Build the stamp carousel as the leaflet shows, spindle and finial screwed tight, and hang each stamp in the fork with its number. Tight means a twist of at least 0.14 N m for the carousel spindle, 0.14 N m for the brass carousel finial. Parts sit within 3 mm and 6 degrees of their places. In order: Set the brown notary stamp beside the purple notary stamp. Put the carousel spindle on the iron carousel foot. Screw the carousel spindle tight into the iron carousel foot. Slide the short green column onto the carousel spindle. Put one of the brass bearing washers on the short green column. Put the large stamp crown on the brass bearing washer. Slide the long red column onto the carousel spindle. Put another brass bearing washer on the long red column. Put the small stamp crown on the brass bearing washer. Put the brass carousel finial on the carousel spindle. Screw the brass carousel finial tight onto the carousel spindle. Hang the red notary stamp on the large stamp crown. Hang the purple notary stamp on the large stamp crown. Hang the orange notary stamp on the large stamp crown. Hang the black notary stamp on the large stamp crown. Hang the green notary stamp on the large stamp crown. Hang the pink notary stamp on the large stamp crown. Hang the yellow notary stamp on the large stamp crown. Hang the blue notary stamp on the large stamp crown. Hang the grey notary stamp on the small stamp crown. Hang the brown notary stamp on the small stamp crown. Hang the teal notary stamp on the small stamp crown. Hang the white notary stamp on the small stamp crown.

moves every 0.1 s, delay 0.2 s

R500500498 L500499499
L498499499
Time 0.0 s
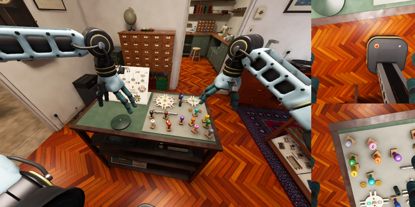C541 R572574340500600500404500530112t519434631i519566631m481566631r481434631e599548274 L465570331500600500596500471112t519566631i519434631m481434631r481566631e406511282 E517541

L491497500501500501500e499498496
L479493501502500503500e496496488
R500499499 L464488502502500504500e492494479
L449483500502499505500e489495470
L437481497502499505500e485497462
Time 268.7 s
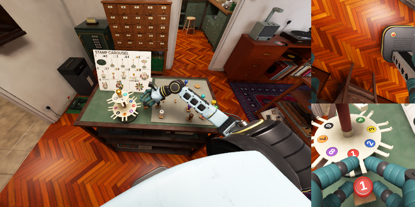C553 R485623352419558508510500599005t519488629i519509627m481518631r481482631e585604296 L377556238500600500590500544112t519566631i519434631m481434631r481566631e409514169 E474552

hold
hold
R494501499
R488502498500499500500
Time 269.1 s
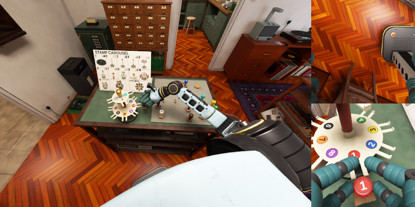C553 R484624352419558509510499599005t519488629i519509627m481518631r481482631e584604296 L377556238500600500590500544112t519566631i519434631m481434631r481566631e409514169 E474552

R483501497
R482500496
R481499496
R483500496
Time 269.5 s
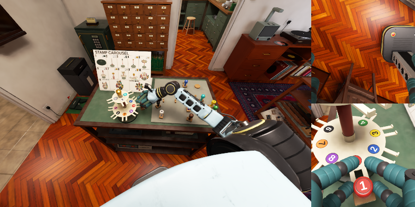C553 R481624351419558508509500600005t519488629i519509627m481518631r481482631e581605296 L377556238500600500590500544112t519566631i519434631m481434631r481566631e409514169 E474552

R488500497
R494500499500499501500
R498500502500495501500
R499501506500491500500
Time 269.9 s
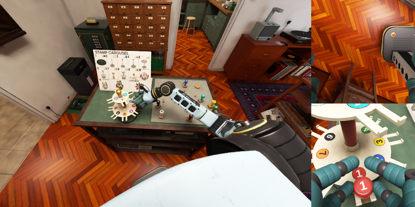C553 R474624350419558508509500600005t519488629i519509627m481518631r481482631e577606298 L377556238500600500590500544112t519566631i519434631m481434631r481566631e409514169 E474552

R499501510500486500500
R498500512500483500500
R498499511500483500500
R498499509500486500500
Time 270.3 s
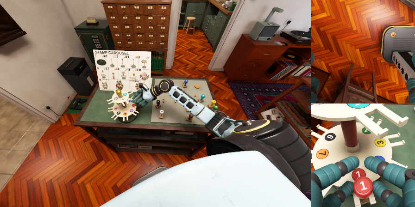C553 R473625352418558498498500600005t519488629i519509627m481518631r481482631e574605301 L377556238500600500590500544112t519566631i519434631m481434631r481566631e409514170 E474552

R499502504
R501504501
Rt500496501i500505502m500494498r500506498
Rt500489502i500513503m500504500r500496500
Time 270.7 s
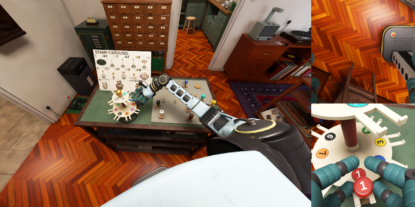C553 R472625355419558486483500598005t519488629i519509627m481518631r481482631e569603306 L377556237500600500590500544112t519566631i519434631m481434631r481566631e409514169 E474552

R501501499500501500500t500484502i500519503m500510500r500490500
Rm500511500r500489500
hold
R501499500t500497500m500504500r500496500
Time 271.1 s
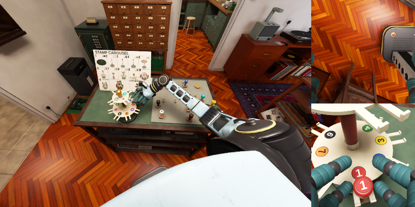C553 R472626355420558486483500599029t518476631i519522630m481523631r481477631e568603306 L377556237500600500590500544112t519566631i519434631m481434631r481566631e409514169 E474552

hold
hold
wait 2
R510496500
R518492502
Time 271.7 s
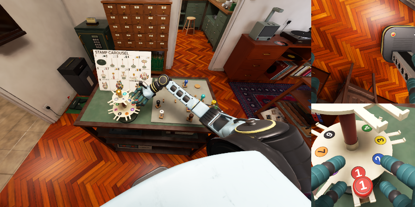C553 R472626355419558486483500599041t518471631i519528631m481529631r481471631e569603306 L377556237500600500590500544112t519566631i519434631m481434631r481566631e409514169 E474552

R525490503
R528489504
R534487505
R541486506
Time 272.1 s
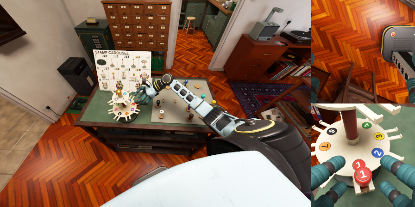C553 R478624356419558487484500599041t519471631i519528631m481529631r481471631e572602306 L377556237500600500590500544112t519566631i519434631m481434631r481566631e409514169 E474552

R552489508501501499500t500503499i500495499m500495499r500505499
R563494510501502497500t500502500i500498500m500497500r500503500
R572498509501503496500t500503500i500496500m500495500r500505500
R577500507500503495500t500499501i500501501m500501501r500499501
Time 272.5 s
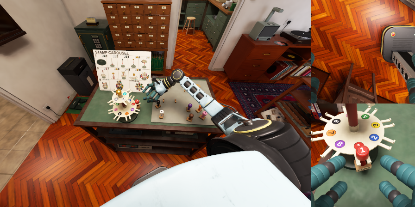C553 R493620358420558488485499599038t519473630i519527630m481528630r481472631e581600304 L377556237500600500590500544112t519566631i519434631m481434631r481566631e409514169 E474552

R579501503500504495500t500503500i500496500m500495500r500505500
R580502499500504494500t500500501i500501500m500501500r500499500
R579502494500504494500i500501500
R578502489500503494500t500499500m500502500
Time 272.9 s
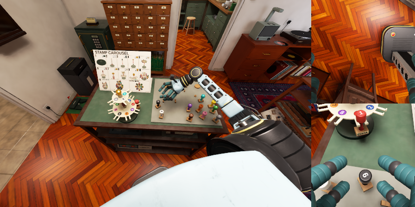C553 R519620361422562492489499599034t518474631i519525631m481525631r481475631e595595299 L377556238500600500590500544112t519566631i519434631m481434631r481566631e409514169 E474552

R576502485500503494500
R572503482500503494500
R558507484500503494500
R542511487
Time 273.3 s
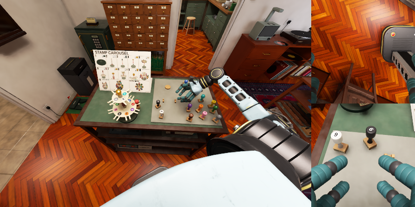C553 R545621358426567496494499600036t518474631i519526631m481526631r481474631e607588288 L377556238500600500590500544112t519566631i519434631m481434631r481566631e409514169 E474552

R524510492500501497500
hold
hold
hold
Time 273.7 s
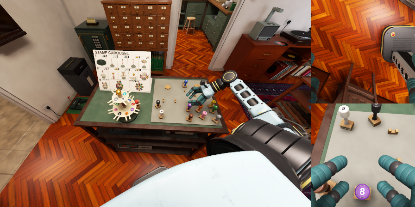C553 R558624354429570498497499600036t518474631i519526631m481526631r481474631e611587280 L377556238500600500590500544112t519566631i519434631m481434631r481566631e409514170 E474552

hold
R500506499499499500500
R500514498499498500500
R500520499
R500523499
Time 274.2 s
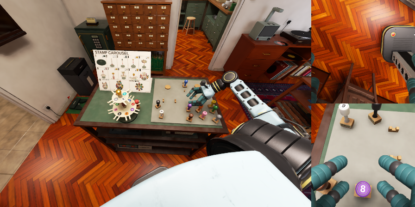C553 R559625354429571498496500600036t518474631i519526631m481526631r481474631e611587280 L377556238500600500590500544112t519566631i519434631m481434631r481566631e409514170 E474552

R500521499
R500517499
R500510499
hold
